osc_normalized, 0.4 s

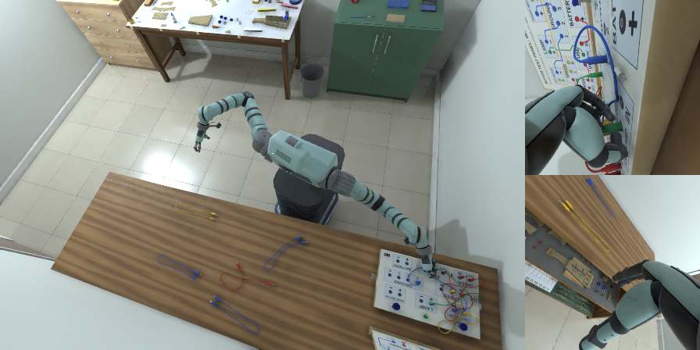R 244 -551 192, -1 -15 -99, 100 -1 -1, 81, tips 13 -10 103, 18 89 104, 3 90 105. L 214 776 35, -13 73 -67, -96 -27 -11, 9, tips 12 -24 90, 15 -54 92, 5 -38 53. Base. Camera 706 346 1446, -32 -34 -88, -54 83 -13

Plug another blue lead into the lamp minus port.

[0.000, 0.000, 0.000, 0.000, 0.000, 0.000, -1.00, 0.000, 0.000, 0.000, 0.000, 0.000, 0.000, 0.000, 0.000, 0.000, 0.150, -0.192, 0.321, -0.092, -0.100, -0.113, 0.66, 0.011, -0.006, -0.001, 0.002, -0.001, -0.005, 0.000, 0.011, 0.043, 0.000, 0.000, 0.000]
